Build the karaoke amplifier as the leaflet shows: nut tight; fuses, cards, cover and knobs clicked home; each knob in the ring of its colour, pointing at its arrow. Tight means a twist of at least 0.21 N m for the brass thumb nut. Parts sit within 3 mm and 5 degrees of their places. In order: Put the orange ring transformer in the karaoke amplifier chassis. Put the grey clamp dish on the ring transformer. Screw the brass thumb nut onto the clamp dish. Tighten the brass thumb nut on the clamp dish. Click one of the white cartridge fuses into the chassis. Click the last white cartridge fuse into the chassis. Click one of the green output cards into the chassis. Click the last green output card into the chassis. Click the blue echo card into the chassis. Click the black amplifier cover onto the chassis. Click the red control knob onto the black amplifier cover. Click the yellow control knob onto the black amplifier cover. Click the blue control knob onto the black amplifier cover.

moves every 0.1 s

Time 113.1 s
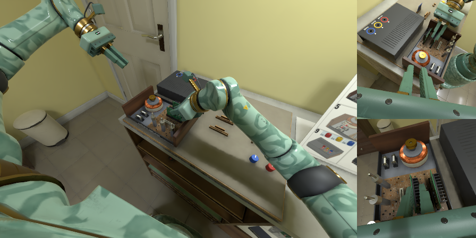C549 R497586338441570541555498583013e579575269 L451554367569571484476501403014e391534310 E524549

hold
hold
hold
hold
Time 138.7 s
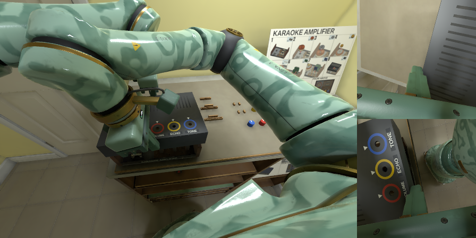C550 R488567287526597502513499401000e530529329 L480568336497598521513522403000e431512273 E473550

R499499503
hold
hold
R497503502506502501500 L503498492500501499500
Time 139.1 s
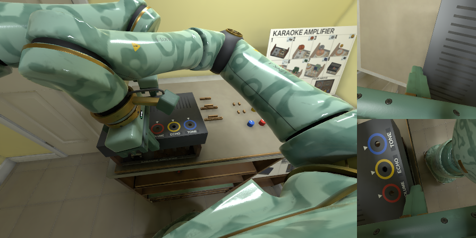C550 R488568287526597503512499401000e529529329 L480568335497598522513522403000e431512273 E473550

R496506500509503501500 L504498492501502499500
R496504500508502501500 L503498492
hold
R500499503
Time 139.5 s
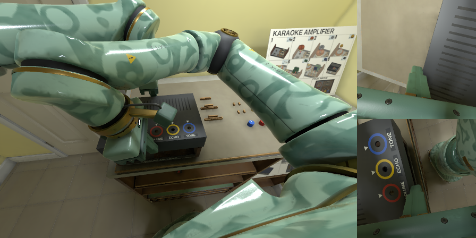C550 R487570286526596509510506401000e527529328 L481568335498597524512524404000e429512272 E473550

hold
hold
R499499502503501501500 L503498493496500500500
R500500501504501501500 L504497491493500500500
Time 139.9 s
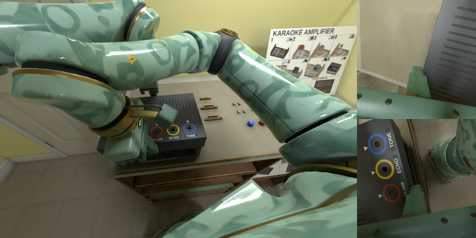C550 R487570286525596510509508401000e527529328 L481567334498598521512521403000e430511272 E473550

R500502501504500501500 L504498490492500499500
R500504502504500500500 L503499490493501499500
R499506502504500500500 L503502491
R499506503504500501500 L503504492499500500500
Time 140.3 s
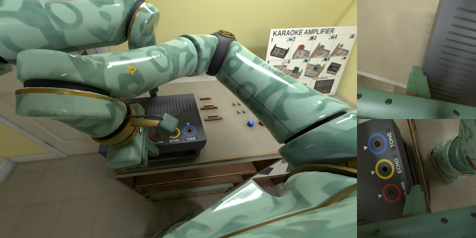C550 R487573285525596513510511401000e525530327 L481568333499599516512516402000e431511273 E473550

R499504505 L502504495
R499501508 L502503497
R499500508500501500500 L502505498496501500500
R499500506498501500500 L503508496494501499500
